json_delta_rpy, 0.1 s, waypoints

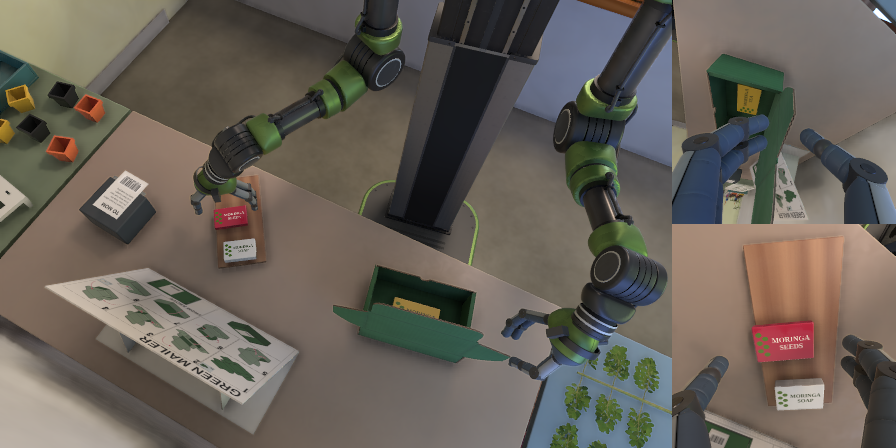R 387 -481 935, 0 0 -100, -45 89 0, 115, tips 0 -66 146, 12 66 147, -12 66 147. L 558 187 1081, 12 -45 -88, 97 24 0, 32, tips 0 25 146, 12 -24 146, -12 -24 146. Base. Camera 820 -75 1936, -42 -13 -90, -30 95 1

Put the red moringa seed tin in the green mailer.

{"right": {"position": {"x": 1.7, "y": 0.4, "z": -33.6}, "grip": 0.84, "thumb": {"thumb_x": 0.0, "thumb_y": 5.0, "thumb_z": 0.0}, "index": {"index_x": 0.0, "index_y": -5.0, "index_z": 0.0}, "middle": {"middle_x": 0.0, "middle_y": -5.0, "middle_z": 0.0}}, "left": {"position": {"x": 0.3, "y": 0.7, "z": -0.3}, "rotation": {"roll": -0.1, "pitch": 0.2, "yaw": 0.5}, "thumb": {"thumb_x": 0.0, "thumb_y": 0.2, "thumb_z": 0.1}, "index": {"index_x": 0.0, "index_y": -0.3, "index_z": 0.1}, "middle": {"middle_x": 0.0, "middle_y": 0.6, "middle_z": 0.3}}, "base": {"forward": 0.0, "left": -0.1, "turn_left": 0.0}}
